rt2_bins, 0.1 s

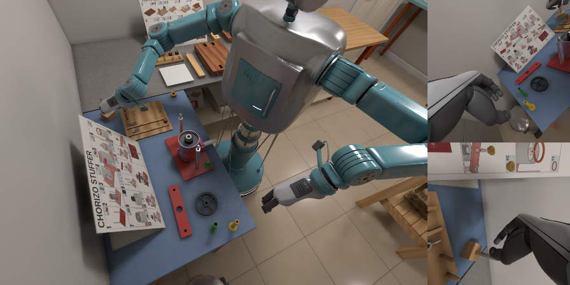R 564 -440 125, -9 -65 -76, 99 -11 -2, 2, tips 16 34 123, 17 58 123, 6 43 73. L 449 329 301, 0 0 -100, -90 43 0, 35, tips 15 -22 124, 21 -72 125, 4 -72 125. Base. Camera 730 286 840, -45 -33 -83, -70 71 10

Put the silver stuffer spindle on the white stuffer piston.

0 129 123 124 127 127 124 218 128 128 128 128 128 128 128 128 128 128 128 128 128 128 128 162 128 128 128 128 128 128 128 128 128 128 128 128
